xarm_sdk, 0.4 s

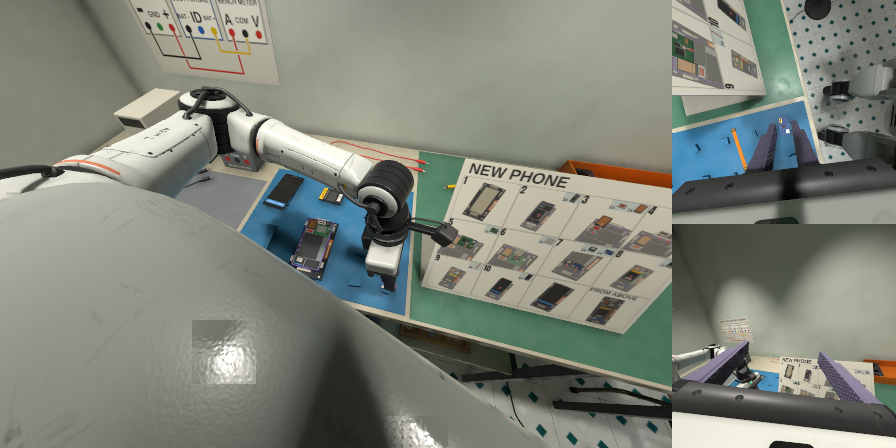R 315 -279 470, 69 72 -7, 67 -67 -31, 128. L 363 55 56, 6 -22 -97, -97 -26 0, 27. Base. Head 35 53. Camera 130 42 524, 49 34 -80, 58 -82 0
right.set_servo_cartesian([314.5, -279.1, 469.6, -102.6, -71.3, -31.7])
right.set_gripper_position(850)
left.set_servo_cartesian([363.0, 55.3, 55.9, 180.0, -13.3, -75.2])
left.set_gripper_position(182)
base.move(0.0, 0.0, 0.0)
head.move(35.1, 53.5)

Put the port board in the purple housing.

right.set_servo_cartesian([314.4, -278.6, 469.7, -102.5, -71.3, -31.7])
left.set_servo_cartesian([367.1, 46.3, 47.3, 180.1, -13.8, -75.4])
base.move(0.2, 0.1, 0.0)
head.move(35.0, 53.4)
